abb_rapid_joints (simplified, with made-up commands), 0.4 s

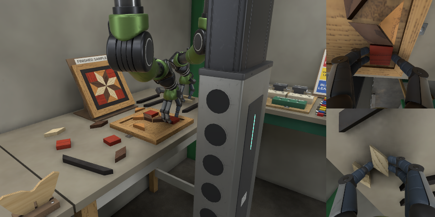R joints 32 -3 79 -41 -71 -91, 349 -472 22, 0 0 -100, 33 94 0, 31, tips 0 -25 146, 12 24 147, -12 24 148. L joints -65 -5 83 24 -44 143, 220 -154 34, 0 0 -100, -1 -100 0, 49, tips 0 34 145, 12 -33 147, -12 -33 147. Torso joints 838. Base. Camera -352 642 426, 58 -74 -34, -79 -61 -1
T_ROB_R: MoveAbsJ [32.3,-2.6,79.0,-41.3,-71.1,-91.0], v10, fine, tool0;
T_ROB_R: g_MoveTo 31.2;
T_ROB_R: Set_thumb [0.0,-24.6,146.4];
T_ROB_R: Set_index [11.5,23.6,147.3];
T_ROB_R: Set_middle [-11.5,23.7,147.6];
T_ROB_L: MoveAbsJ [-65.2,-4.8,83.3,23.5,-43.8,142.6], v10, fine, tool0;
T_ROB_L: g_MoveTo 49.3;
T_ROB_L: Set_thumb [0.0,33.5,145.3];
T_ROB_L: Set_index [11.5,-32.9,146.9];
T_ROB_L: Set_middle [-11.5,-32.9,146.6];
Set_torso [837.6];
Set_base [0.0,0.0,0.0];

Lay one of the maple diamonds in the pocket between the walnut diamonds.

T_ROB_R: MoveAbsJ [32.2,-2.6,79.1,-41.3,-71.2,-91.0], v10, fine, tool0;
T_ROB_R: g_MoveTo 16.0;
T_ROB_R: Set_thumb [0.0,-18.7,143.8];
T_ROB_R: Set_index [11.5,20.2,146.0];
T_ROB_R: Set_middle [-11.5,19.2,145.8];
T_ROB_L: MoveAbsJ [-59.0,-6.6,90.4,29.2,-54.1,131.2], v80, fine, tool0;
T_ROB_L: g_MoveTo 54.8;
T_ROB_L: Set_thumb [0.0,36.4,145.3];
T_ROB_L: Set_index [11.5,-35.7,146.9];
T_ROB_L: Set_middle [-11.5,-34.9,146.6];
Set_base [-0.2,-0.1,0.0];
